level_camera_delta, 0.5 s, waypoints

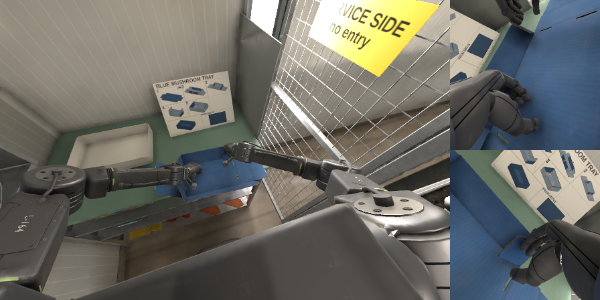R 19 633 417, -3 100 7, -41 -7 91, 30, tips 13 18 104, 18 61 105, 3 60 105, -11 61 102, -23 62 92. L -140 686 332, 0 100 -1, -43 -1 -90, 30, tips 13 -17 105, 18 -60 105, 3 -61 105, -11 -61 102, -23 -63 92. Base. Camera 702, 0 81 58, 100 0 0

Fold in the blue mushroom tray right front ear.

R581479456515500507501t500499500i500499500m500501500r500500500l500500500 L500509498498500501505t500500500i501492501m499497502l500500500 B500500500
